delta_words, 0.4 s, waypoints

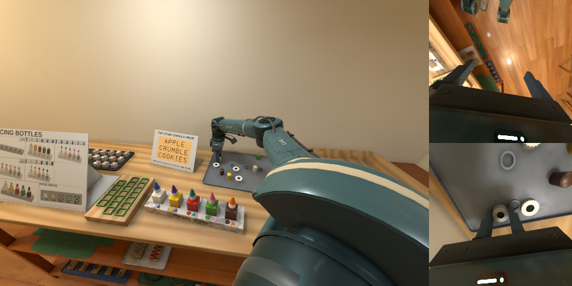R 22 496 650, 0 100 0, -23 0 -97, 32. L -318 238 -13, 0 100 0, -67 0 -74, 110. Base. Head -48 31. Camera 517, 0 52 85, 100 0 0

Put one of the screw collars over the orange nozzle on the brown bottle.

R up 54 close 32 B500500500
